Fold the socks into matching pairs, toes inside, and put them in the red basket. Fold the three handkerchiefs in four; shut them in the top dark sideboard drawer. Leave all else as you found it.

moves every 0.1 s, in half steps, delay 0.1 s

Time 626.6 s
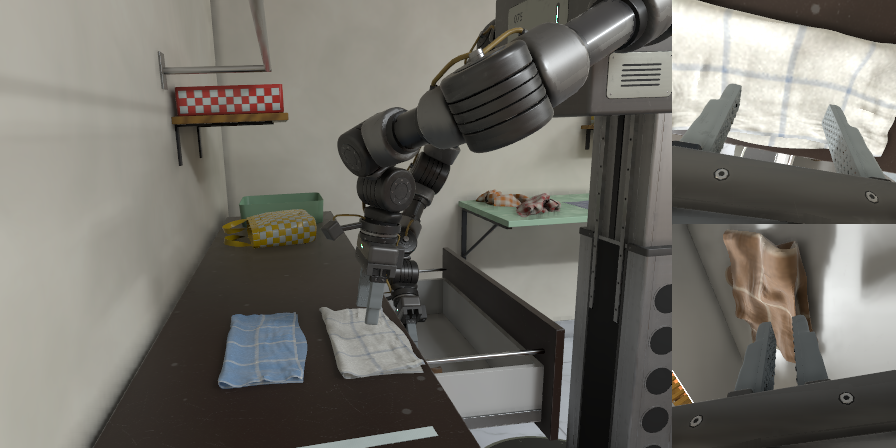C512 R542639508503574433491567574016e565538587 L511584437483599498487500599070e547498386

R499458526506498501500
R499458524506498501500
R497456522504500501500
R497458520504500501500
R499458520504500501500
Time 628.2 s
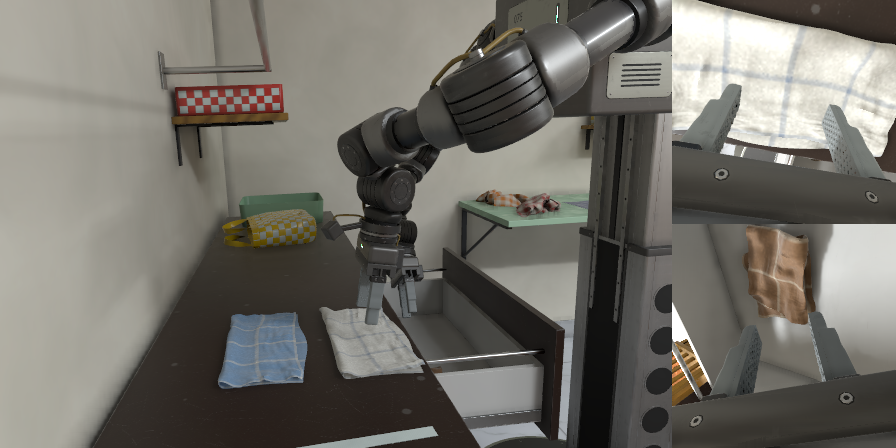C512 R541616517503583444480555581048e560525606 L511584437483599498487500599070e547498386

R497438512522472515500
R497440512522472515500
R497444512522472517500
R495448511520472517500
R495452511520472515500
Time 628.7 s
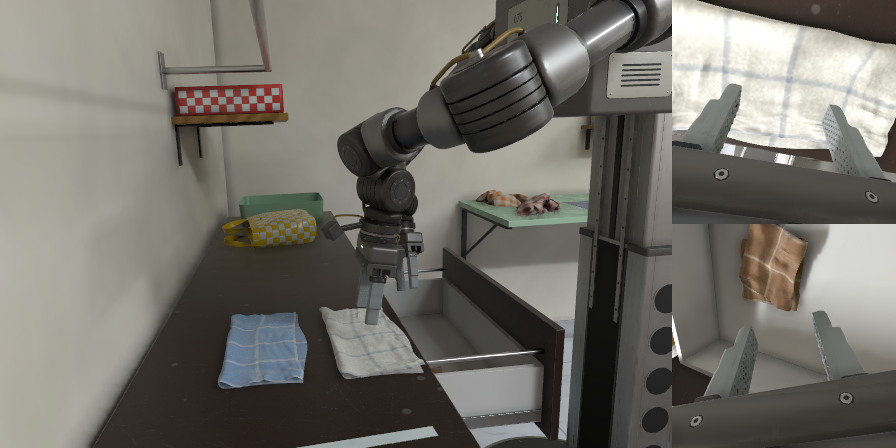C512 R541601520502592461454535581048e549516606 L511584437483599498487500599070e547498386

R493456511518470514500
R491458511516468514500
R489460509512468514500
R485460506513466512500
R481462508513466512500
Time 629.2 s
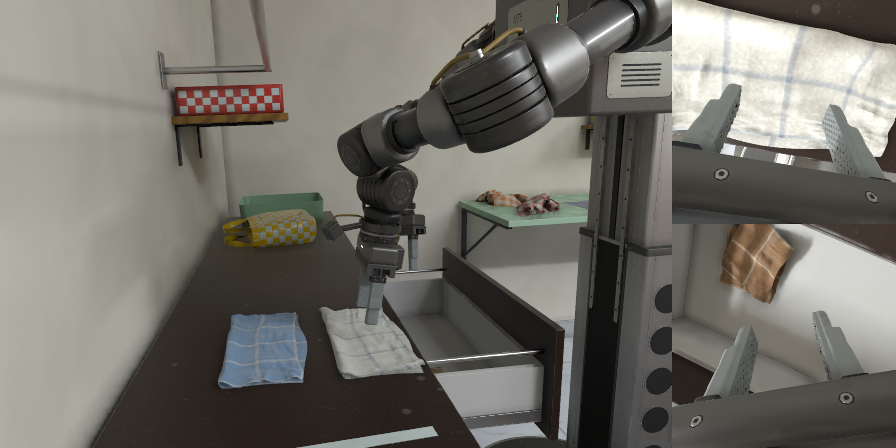C512 R539591523498596473432519571048e542511602 L511584437483599498487500599070e547498386

R475464507512466514500
R473466507510466513500e464464481
R471468504511466511500e460458479
R469468506511466511500e456446478
R467470506511466511500e458444479
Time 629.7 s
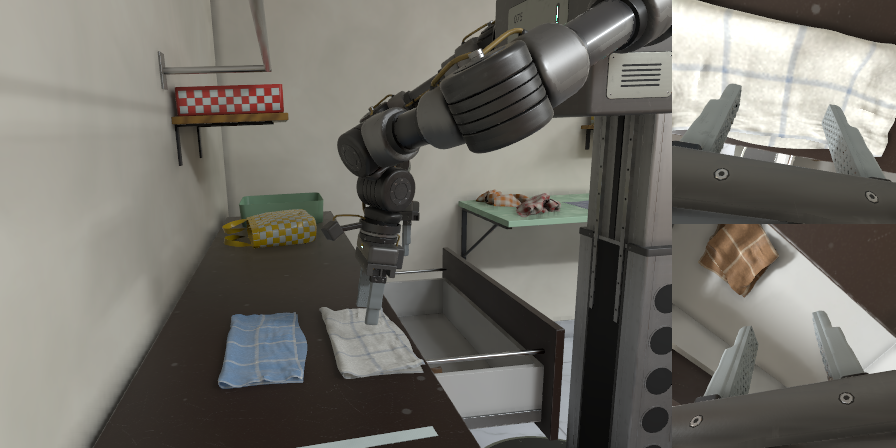C512 R532582525494598481413504549048e533503597 L511584437483599498487500599070e547498386

R465474506510466513500e462444479
R465478506510466513500
R467482506511466511500
R467484506511464511500e480466481
R467486506511464509500e478458483
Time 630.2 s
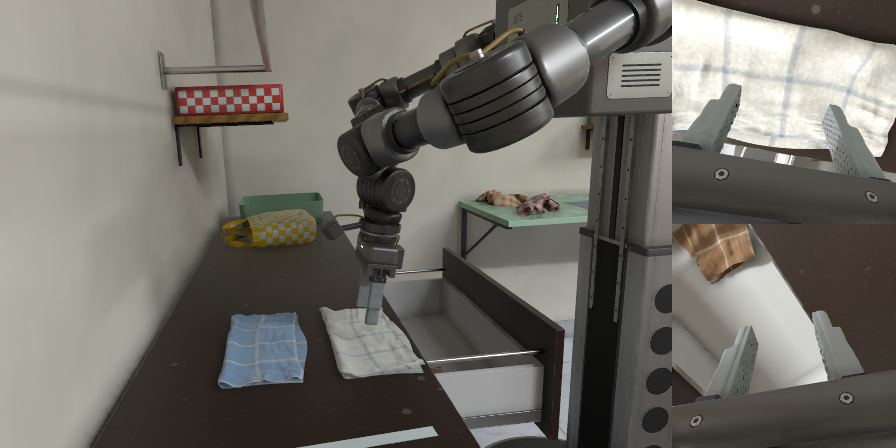C512 R524576526488599488403491522048e525491593 L511584437483599498487500599070e547498386

R465486506509464507500e483462490
R465488504510464503500
R463490505510464503500
R461490505510464503500
R461490505510464503500
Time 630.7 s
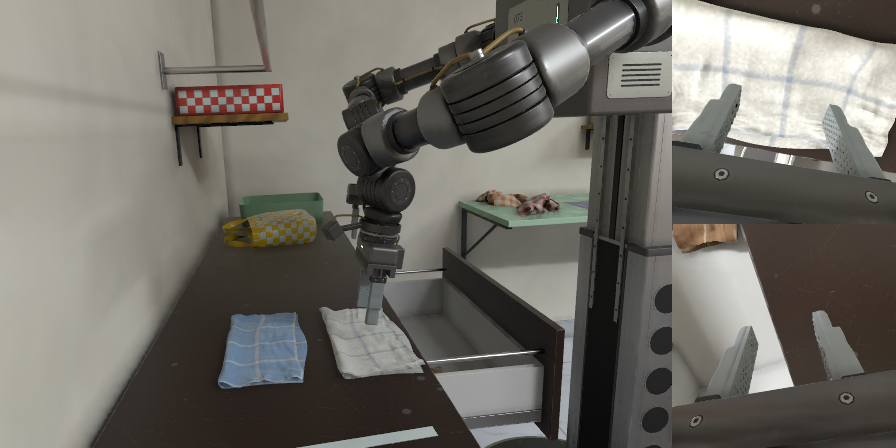C512 R514572527486599492402485486048e521483590 L511584437483599498487500599070e547498386

R457490503509462505500
R457492503509462505500
R457494505510464503500
R455494504510464503500
R451494504507464505500
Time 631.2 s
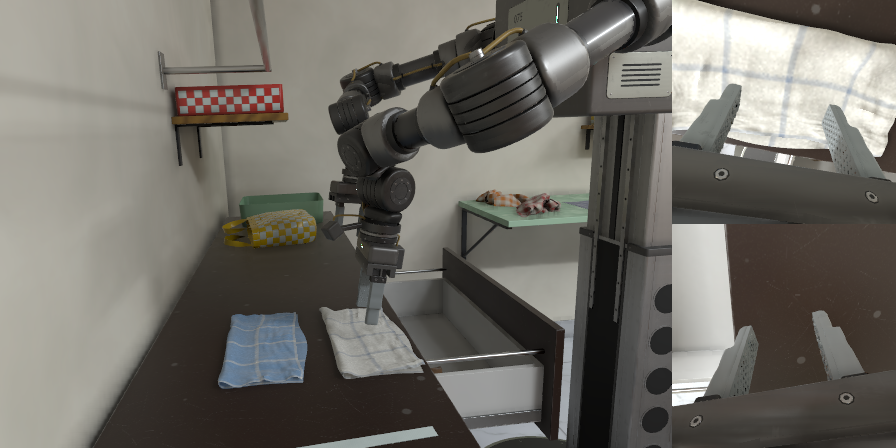C512 R504571528485599496412485455048e519479587 L511584437483599498487500599070e547498386

R453496502507464505500
R460496501508470503500
R472498500506478503500
R484500502504488502500
hold
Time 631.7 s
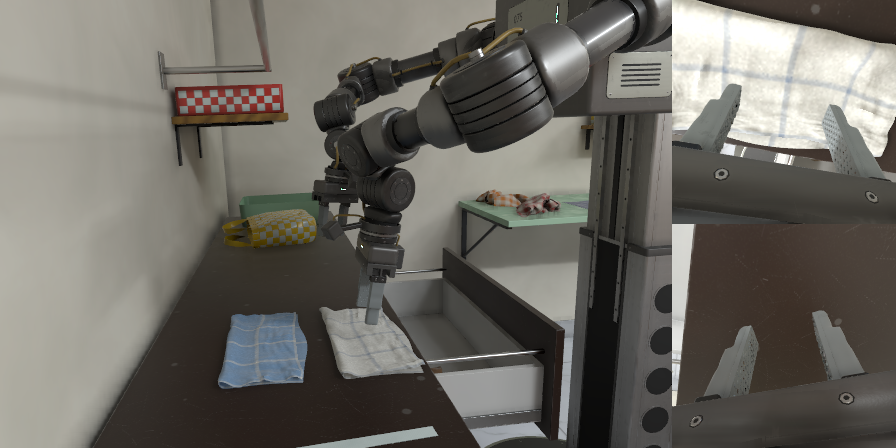C512 R495570529483599497426486434048e518477585 L511584437483599498487500599070e547498386

hold
hold
hold
L500500502 B500500501
R501498496 L499500504 B500500504
R499498492500498500500e495490491 L499500506 B500500507
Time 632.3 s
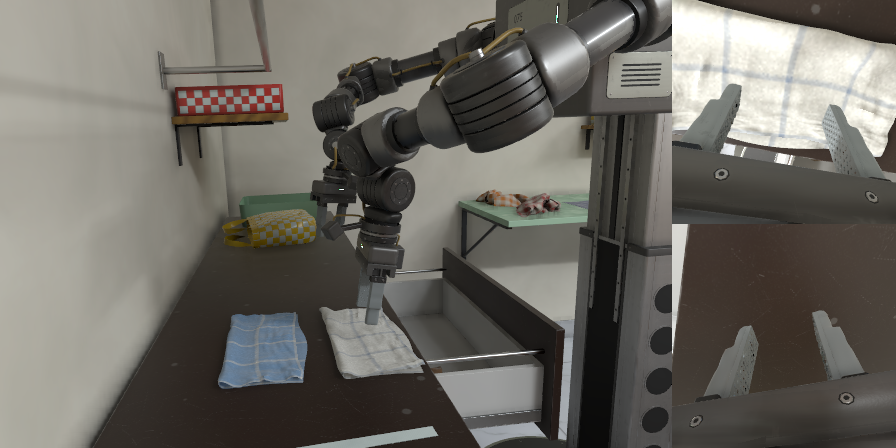C512 R494570529483598498427486433048e518477585 L511584437483599498487500599070e547498386

R498500488e495492491 L497500506500502500500 B500500509
R498500488500498500500 L495498509500504500500 B500500511
R498500488500498500500 L492498515500504500500 B500500514
R498498490500498500500 L491500519500504500500 B500500516
R498500489500498500500 L491500521500506500500 B500500517
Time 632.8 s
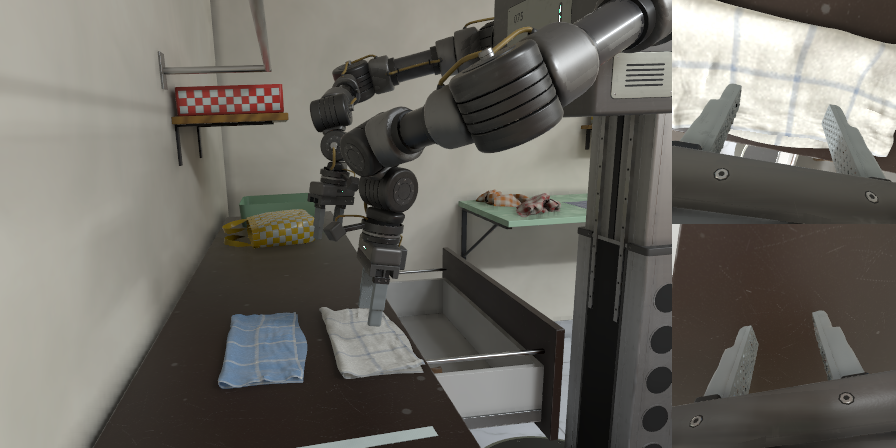C512 R492570520483598497431485429048e512476576 L512584435483599497485500599070e551498385

R499500492500498500500 L489500527500506500500 B500500519
R500500490500498500500 L486498530500506500500 B500500521
R500498492500498500500 L485500532500508500500 B500500522
R500500492500498500500 L482500535500508500500 B500500523
R499500494 L483500537500510500500 B500500523
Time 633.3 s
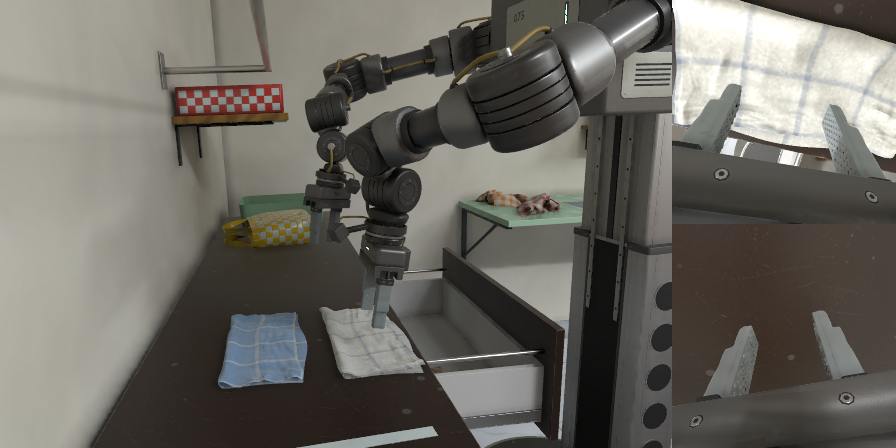C512 R490570508483598495438486423048e506476565 L514584432483599497484500599070e556499385

L479498540500510500500 B500500524
L481500540500510500500 B500500524
L479500542500510500500 B500500523
L480500542500510500500 B500500523
L480498542500510500500 B500500522
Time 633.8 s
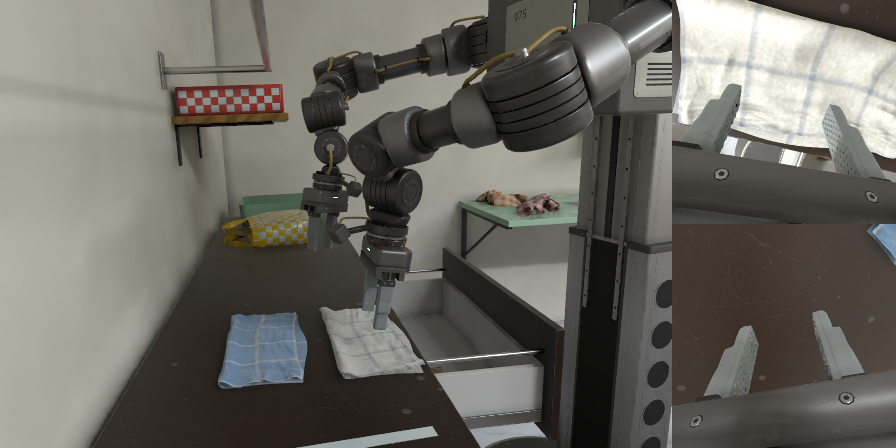C512 R490570494484598494445486417048e500476553 L514584432484599497483501599070e560499388

L482500540500508500500 B500500521
R500500504 L481500540500508500500 B500500520
L484500537500508500500 B500500519
R500500506 L484498534499510502500e484492528 B500500517
R499498508500502500500 L484498532499508502500e485492526 B500500514
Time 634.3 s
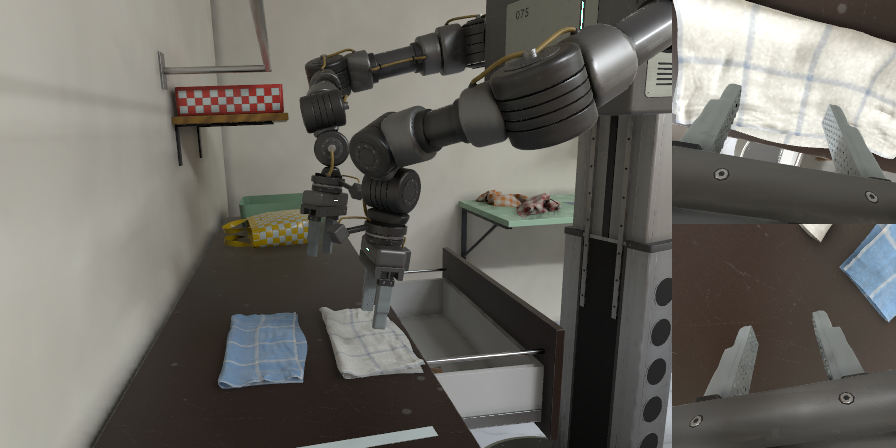C512 R490570484484598492452486414048e496476544 L514584432484599497483501599070e563498392

R500498511 L485500530500508500500e486494527 B500500512
R500500511500502500500 L486500527500506500500e488496526 B500500510
R499500511500502500500 L489500524500506500500 B500500508
R499500511 L491500518 B500500505
R500500513500502500500 L493500514500504500500
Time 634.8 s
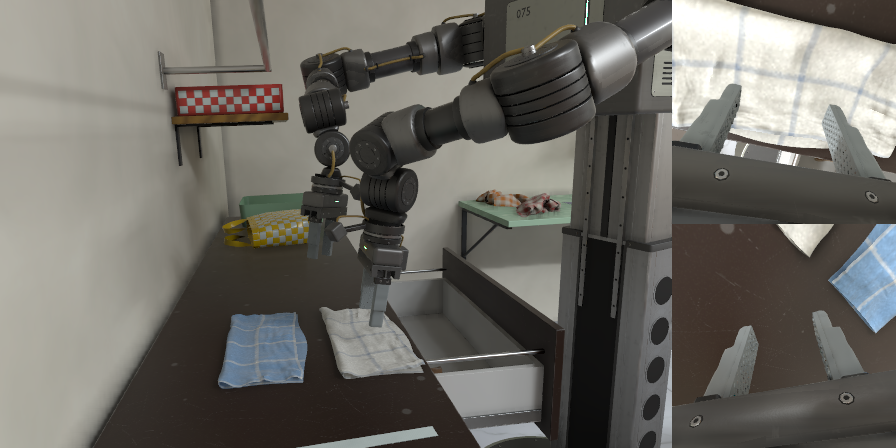C512 R490570481484598492454486412048e495476541 L512584435483599497485501599070e564497395

R500500513500504500500 L494498513
R499500511 L496498509
R499500506 L497500507
R500500504 L498500504
L501500503502502501500
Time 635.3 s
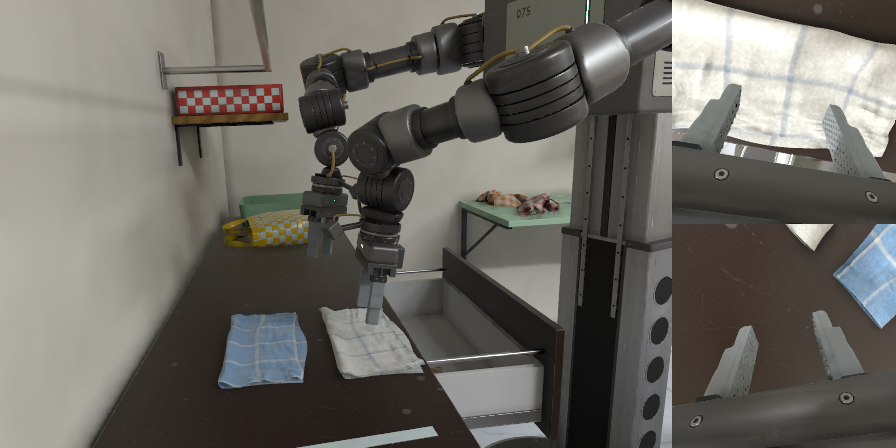C512 R490570483484598492452486413048e495476543 L511584437483599497487501599070e563497398

hold
L501500498500500500500
hold
hold
hold
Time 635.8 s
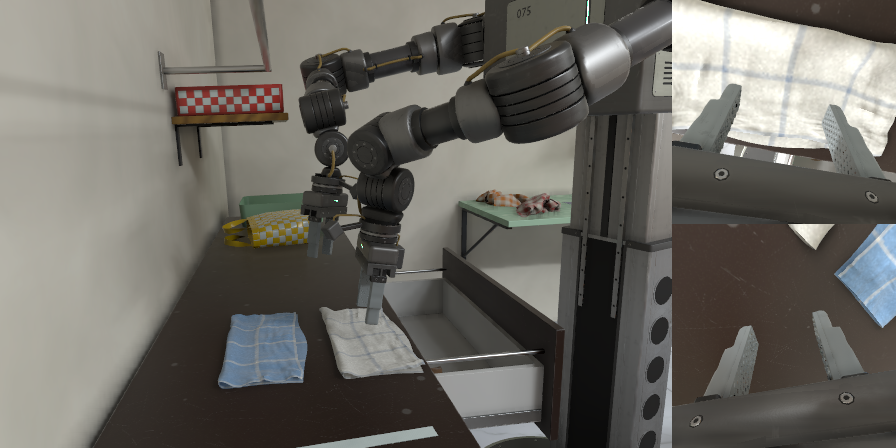C512 R490570484484598492452486413048e495476544 L511584437483599497487500599070e563497397

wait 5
R500502482501498498500 L506496501500504504493
R498506462503494499500 L515490501501508512500
R497510437505490498500 L524486501500514518493
R497514423506488496500 L529484499503518521500
R500516418506486496500 L528486502502520523493
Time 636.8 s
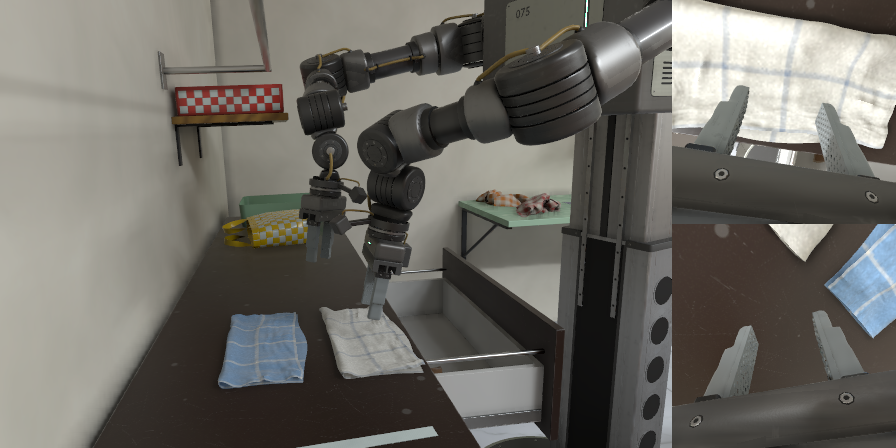C512 R489571477486599493455488411048e495477536 L514582437476597498492500600058e566498392

R500518422506486496500 L527488504501522525500
R502518428506486496500 L522490509501522525497
R502516432506486496500 L517490506503520526500
R504516436506486496500 L511492505503520526500
R504518440506486496500 L510494503503520526500
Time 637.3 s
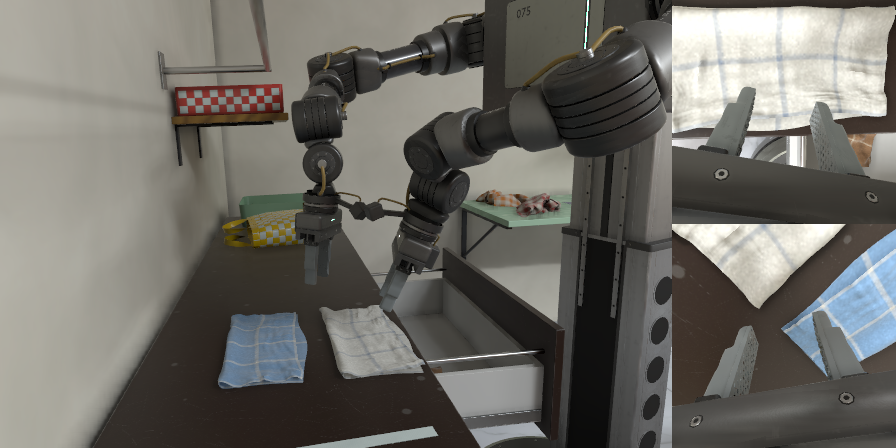C512 R489576457490600498467495406048e503480509 L520579439455589507512498599048e577501376

R505518447506486496500 L507496503503516521500
R506518454506482496500 L501498503502510519500
R507520457503476499500 L496502503500494513500
R508520460500472500500 L495508497499478506500e500518513
R512520461500468500500 L493514501499468502500e491522529
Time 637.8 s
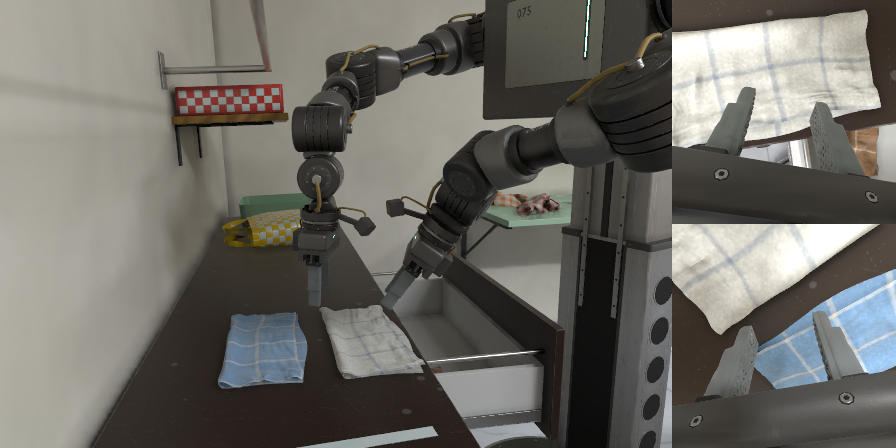C512 R491581444493600501483500401048e512483493 L521579439442581510518500598048e583505372

R514520467500468500500 L487518498500466500500
R515522469499468502500 L487526500500468500500
R517522473499468502500 L483528498500468500500
R516518481500474500500 L484524501500474500500
R512512488500480500500 L487518500500480500500
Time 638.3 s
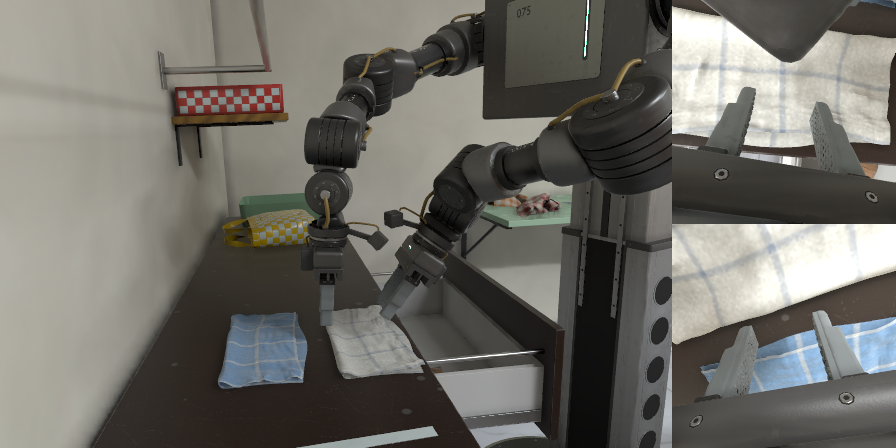C512 R495586436493600500510500401048e519486485 L517584438441581494490500599048e582513381

R504506495 L492510498500488500500
hold
L500500500
hold
R500500500
R500502500 L500502500
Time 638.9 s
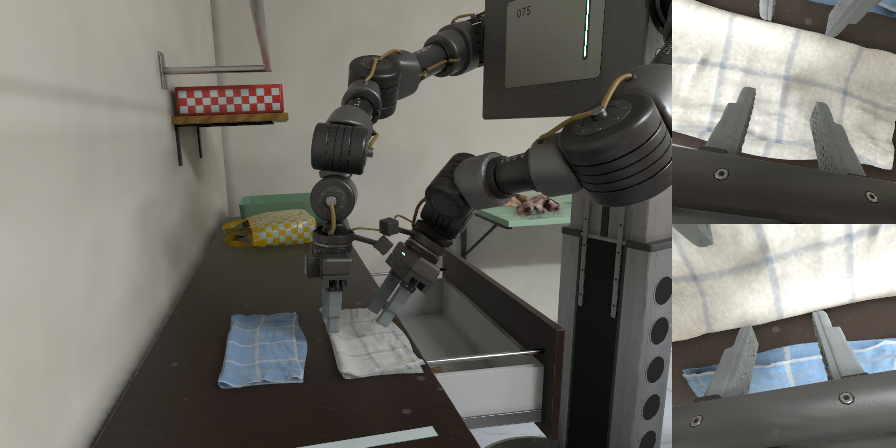C512 R496587435493600499516500401048e520486485 L516586438442581490483500599048e582514383

R502508501 L500506500500502500500
R502514501 L500514500e494492499
R502520501500502500500 L503520499500504500500
R502524501 L502524501
R500524500498504499500 L501524498
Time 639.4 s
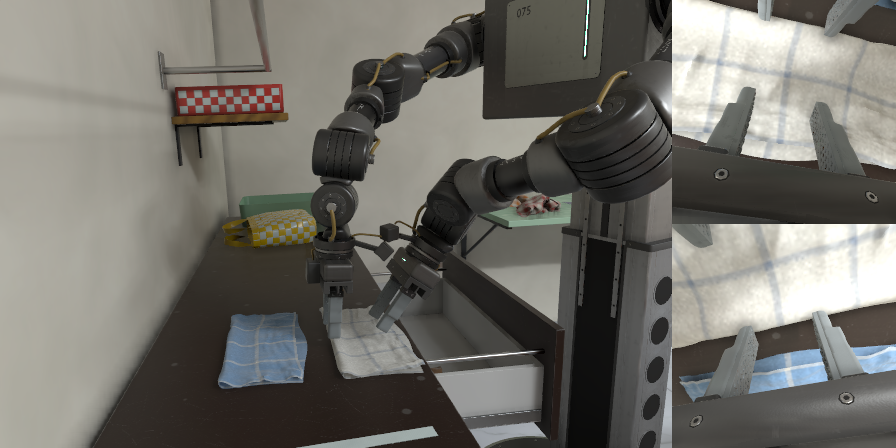C512 R496590435493600499516500401048e522488484 L516589438442581491485500599048e581513383

R500522500 L500522500
R500518500 L500518500
R500512500 L500512500
hold
hold
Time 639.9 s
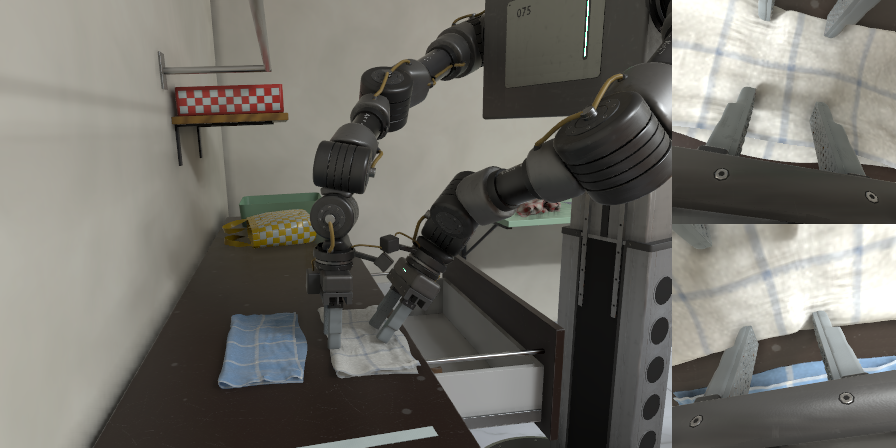C512 R496594435493600499514500401048e525493482 L516593438442581491485500599048e581514384

hold
R500504500500500500497 L500504500500502500497
hold
hold
R500502500500500500497 L500504500501500498500
hold
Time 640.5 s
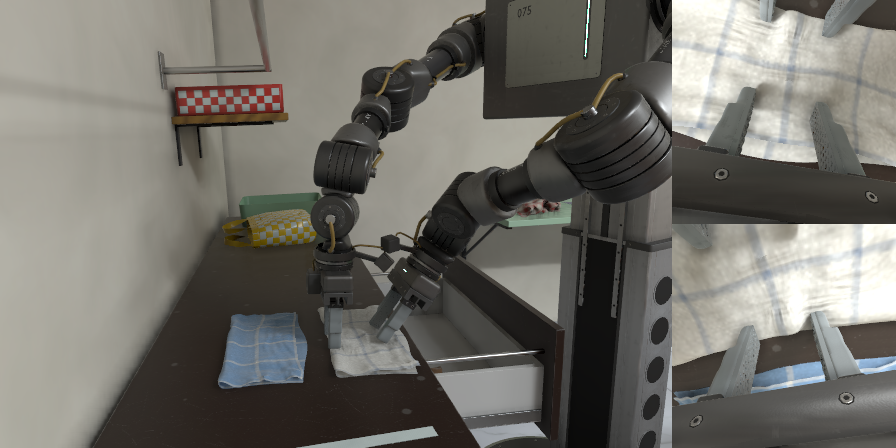C512 R496594435493600499514500401043e525493482 L516593438441580492486500599048e581514384

R500504500500500500497
L500504500500500500497
R500502500500500500497
L500504500501500498497
R498504499500500500497
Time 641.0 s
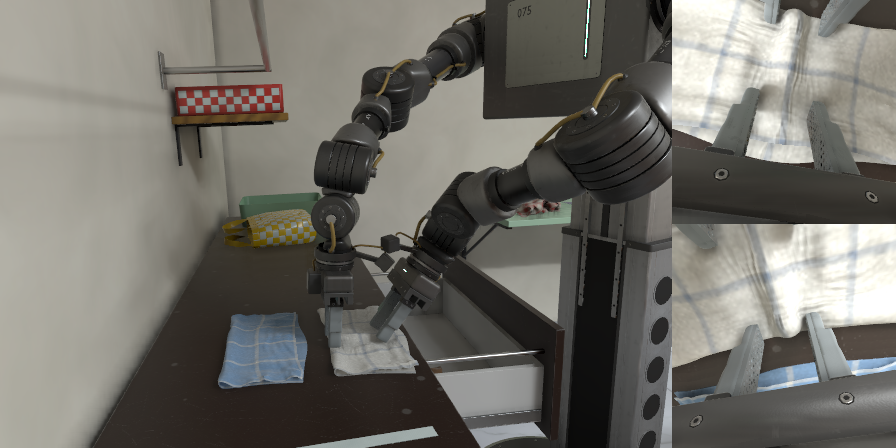C512 R496594435493600499514500401037e526493482 L516593438441580491485500599039e581514384

L500504500501500498497
R500502500500500500497
L500504500500500500497
R499504502500500500497
L502504501500500500497
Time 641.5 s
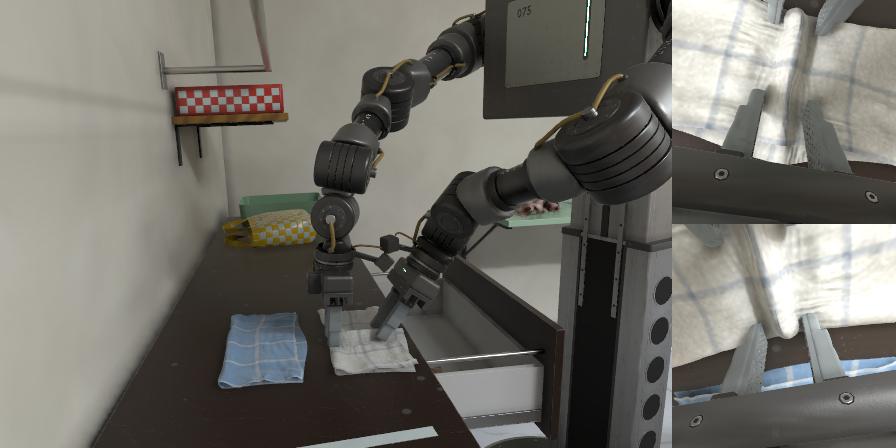C512 R496594435493600499514500401029e526493482 L516593438441581491485500599034e581514384

R500502500500500500497
L500504500501500498497
R500504500500500500497
L500504500501500498497
R500502500500500500497
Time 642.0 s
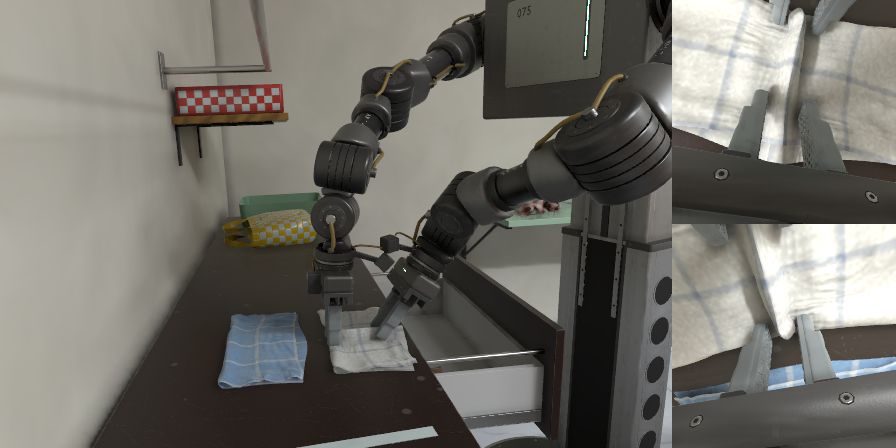C512 R496594435493600499514500401023e526493482 L516593438442581491485500599025e581514384

L500504500500500500497
R498504499500500500497
L500504500500502500497
R500502500500500500497
L501504498501500498497
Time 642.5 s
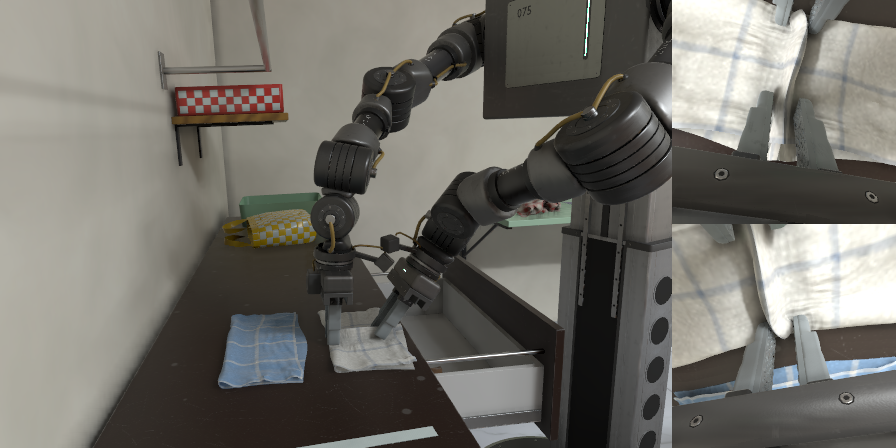C512 R496594435493600499514500401015e526493482 L516593438441580492486500599020e581514384

R499504502500500500497
L500504500500500500497
R500502500500500500497
L502504501500500500497
R498504499500500500497
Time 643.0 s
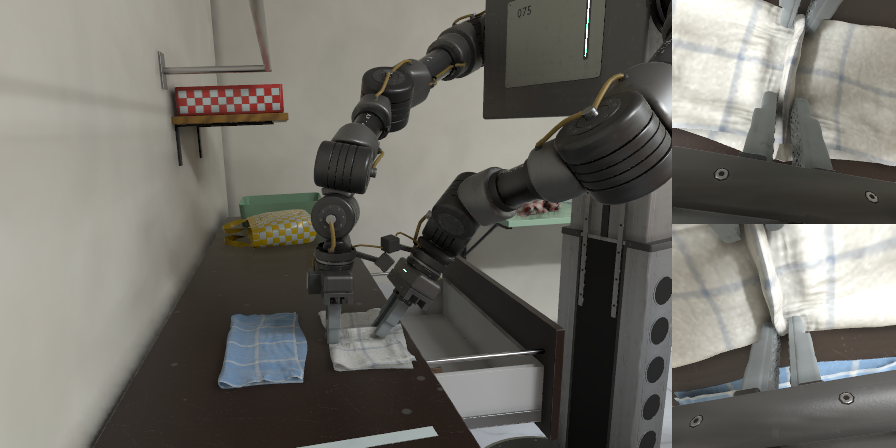C512 R496594435493600499514500401009e526493482 L516593438441580492485500599011e581514384

L500504500501500498497
R500502500500500500497
hold
hold
hold
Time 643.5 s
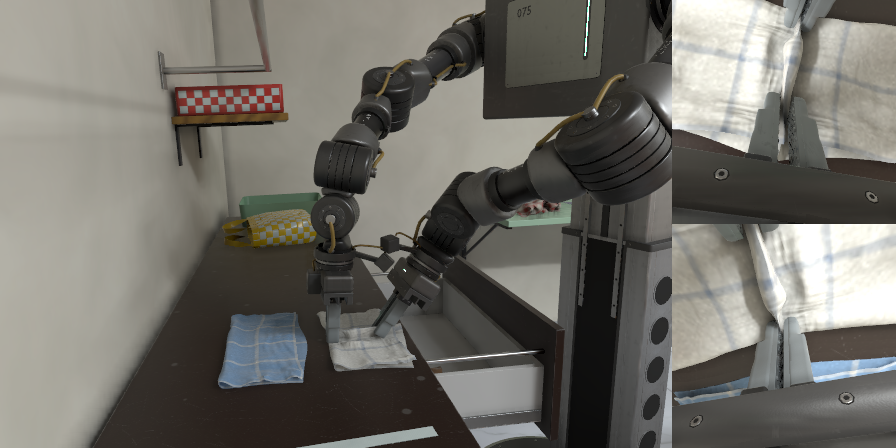C512 R496594435493600499514500401002e526493482 L516593438441581492485499599009e581514384

hold
R500504500500500500507
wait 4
R500502500500500500504 L500504500498500499497
hold
hold
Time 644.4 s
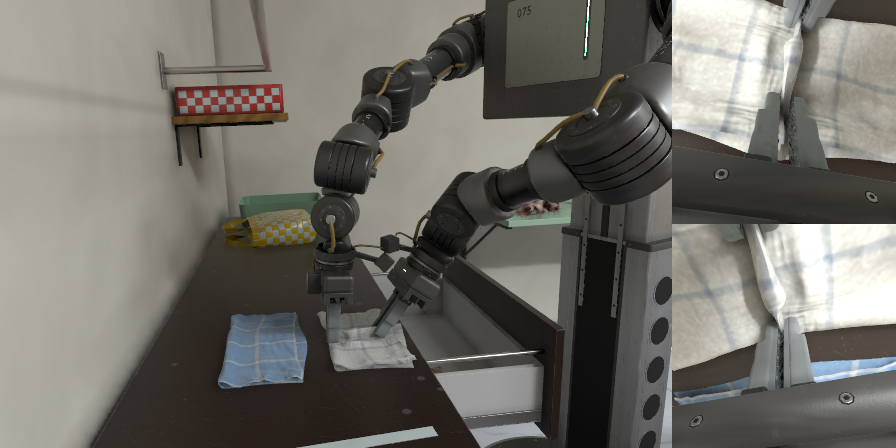C512 R496594435493600499514500401003e526493482 L516593438441581491485500599008e581514384

hold
hold
L501504498501500498497
L501504498501500498504
L501504498501500498504
hold
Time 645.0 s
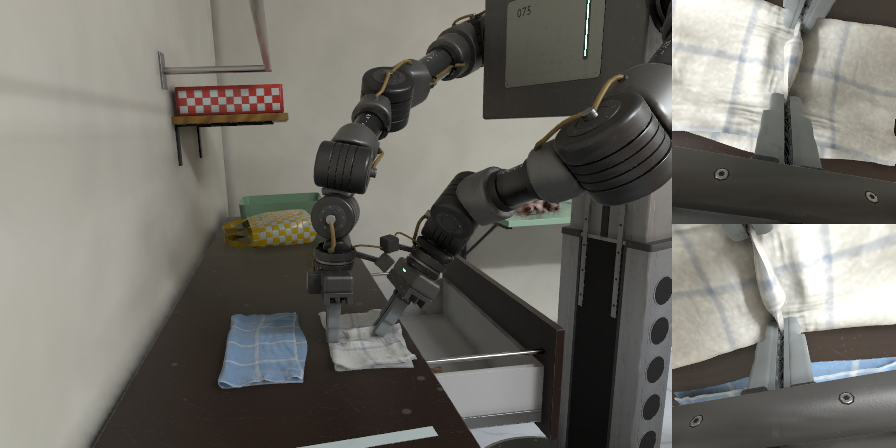C512 R496594435493600499514500401002e526493482 L516593438442581492485500599003e581514384

hold
L502504501e519520498
Le543544498
L502502501500500500500e559560502
Le561560507
L501504498e560558513
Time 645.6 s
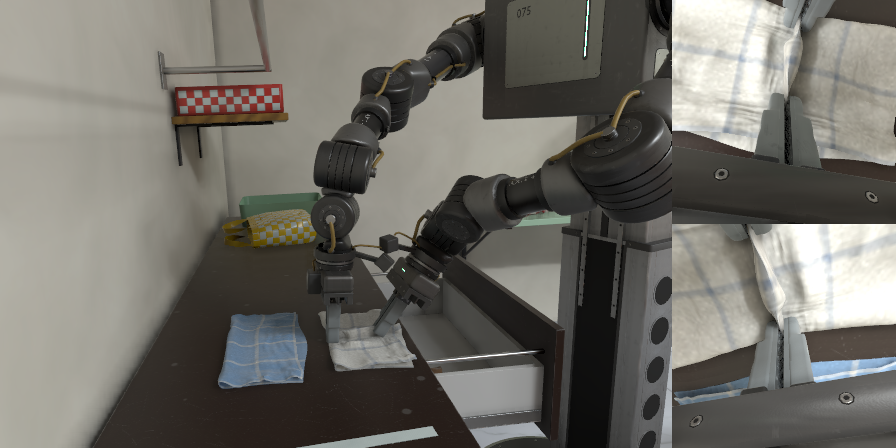C512 R496594435493600499514500401002e525493482 L516593439442581492485500599002e590524385

Le559554520
Le557552525
L501502498e551546527
R497490501 L501490498e535530519
R497476501499500502500 L501476498499500502500e519514507
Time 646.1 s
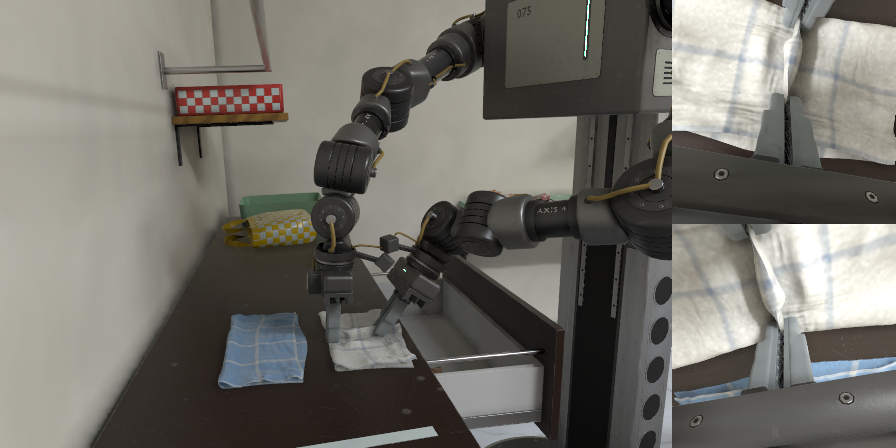C512 R496594435493600499514500401002e525493482 L516593438442581492485499599002e602534389

R497454501 L498454499e507504499
R502438501499500502500 L500440500499500502500
R504428500501500503500 L502430501498500504500
R509428500501500503500e469440518 L506428501
R514430498501500503500 L514428498500500504500
